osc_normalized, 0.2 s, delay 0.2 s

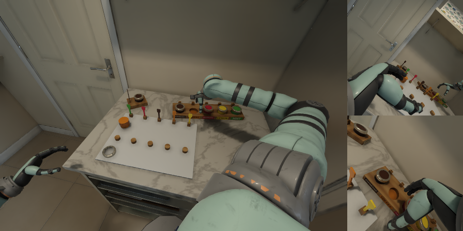R 345 -586 134, 0 0 -100, 70 -71 0, 72, tips 12 -3 105, 17 82 106, 3 82 105. L 510 0 148, -50 -87 -3, -87 50 1, 69, tips 13 1 104, 17 -80 105, 3 -80 106. Base. Head -48 41. Camera 73 -65 587, 48 -56 -68, -74 -67 3

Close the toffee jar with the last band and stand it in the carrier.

[0.125, 0.315, 0.000, -0.014, 0.003, 0.070, -0.79, 0.000, 0.000, 0.000, 0.000, 0.000, 0.000, 0.000, 0.000, 0.000, 0.000, 0.000, 0.000, 0.000, 0.000, 0.000, -0.70, 0.000, 0.000, 0.000, 0.000, 0.000, 0.000, 0.000, 0.000, 0.000, 0.000, 0.000, 0.000, 0.000, 0.000]
